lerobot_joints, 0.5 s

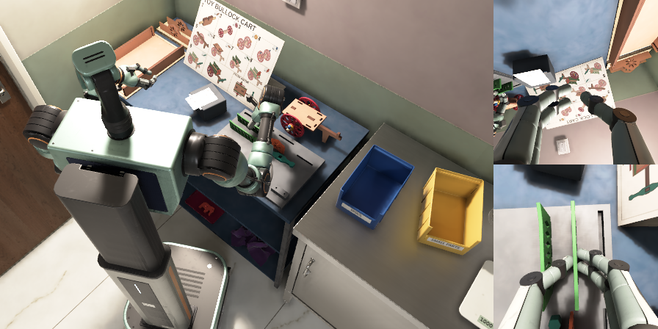R joints 18 13 93 31 -100 34, 540 -242 55, 17 30 -94, 88 -47 1, 3, tips 0 -11 146, 12 10 147, -12 8 148. L joints 9 13 117 37 -74 -132, 582 182 193, 68 -44 -58, 68 67 29, 13, tips 0 16 146, 12 -14 147, -12 -15 147. Torso joints 749. Base. Camera -515 -432 1367, 55 11 -83, 21 -98 0
{"right_j1.pos": 17.9, "right_j2.pos": 12.9, "right_j3.pos": 93.4, "right_j4.pos": 30.6, "right_j5.pos": -100.3, "right_j6.pos": 33.5, "right_grip.pos": 2, "right_thumb_x.pos": 0.0, "right_thumb_y.pos": -11.2, "right_thumb_z.pos": 146.1, "right_index_x.pos": 11.5, "right_index_y.pos": 9.5, "right_index_z.pos": 146.9, "right_middle_x.pos": -11.5, "right_middle_y.pos": 8.5, "right_middle_z.pos": 147.9, "left_j1.pos": 8.6, "left_j2.pos": 13.3, "left_j3.pos": 117.2, "left_j4.pos": 37.2, "left_j5.pos": -74.4, "left_j6.pos": -132.3, "left_grip.pos": 10, "left_thumb_x.pos": 0.0, "left_thumb_y.pos": 15.6, "left_thumb_z.pos": 145.6, "left_index_x.pos": 11.5, "left_index_y.pos": -14.3, "left_index_z.pos": 146.7, "left_middle_x.pos": -11.5, "left_middle_y.pos": -14.5, "left_middle_z.pos": 146.5, "t1.pos": 748.8, "forward.pos": 0.0, "left.pos": 0.0, "turn_left.pos": 0.0}

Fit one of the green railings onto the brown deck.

{"right_j1.pos": 18.5, "right_j2.pos": 13.2, "right_j3.pos": 94.8, "right_j4.pos": 31.1, "right_j5.pos": -102.2, "right_j6.pos": 34.5, "right_grip.pos": 0, "right_thumb_x.pos": 0.0, "right_thumb_y.pos": 12.9, "right_thumb_z.pos": 132.7, "right_index_x.pos": 11.5, "right_index_y.pos": -7.7, "right_index_z.pos": 138.4, "right_middle_x.pos": -11.5, "right_middle_y.pos": -11.1, "right_middle_z.pos": 138.0, "left_j1.pos": 8.5, "left_j2.pos": 13.3, "left_j3.pos": 117.3, "left_j4.pos": 37.2, "left_j5.pos": -74.4, "left_j6.pos": -132.3, "left_grip.pos": 11, "left_thumb_x.pos": 0.0, "left_thumb_y.pos": 15.8, "left_thumb_z.pos": 145.7, "left_index_x.pos": 11.5, "left_index_y.pos": -14.3, "left_index_z.pos": 146.9, "left_middle_x.pos": -11.5, "left_middle_y.pos": -14.3, "left_middle_z.pos": 146.3, "t1.pos": 748.8, "forward.pos": 0.1, "left.pos": 0.1, "turn_left.pos": 0.0}
